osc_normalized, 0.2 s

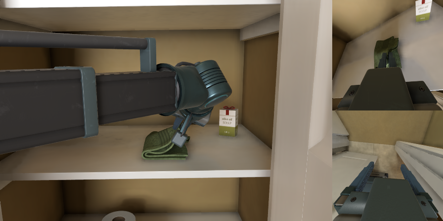R 793 -169 784, 0 0 -100, 0 -100 0, 80. L 465 793 900, -16 84 -51, 93 -4 -36, 6. Camera 432 131 1065, 0 98 -18, 100 0 -1

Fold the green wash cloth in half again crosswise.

[0.000, -0.001, 0.000, 0.000, 0.000, 0.000, -1.00, 0.009, -0.003, -0.008, -0.012, 0.010, 0.000, 0.82]
